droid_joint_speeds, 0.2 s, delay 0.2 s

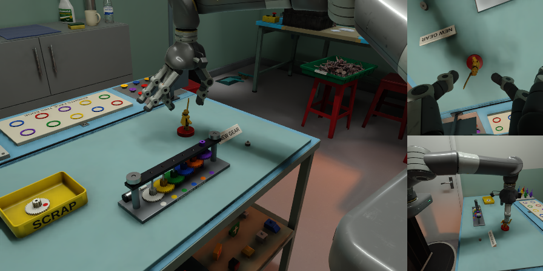R joints 35 70 70 67 -92 97 -83, 750 -38 121, 0 1 -100, 18 98 1, 69, tips 0 -47 176, 30 125 157, 0 45 178, -30 125 157. Torso joints 734. Base. Camera 34 471 493, 68 -55 -49, -62 -79 3

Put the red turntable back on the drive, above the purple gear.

[0.02, 0.26, 0.03, 0.03, -0.20, -0.12, 0.15, 0.54, 0.000, 0.000, 0.000, 0.000, 0.000, 0.000, 0.000, 0.000, 0.000, 0.000, 0.000, 0.000, 0.002, 0.000, 0.000, 0.00]
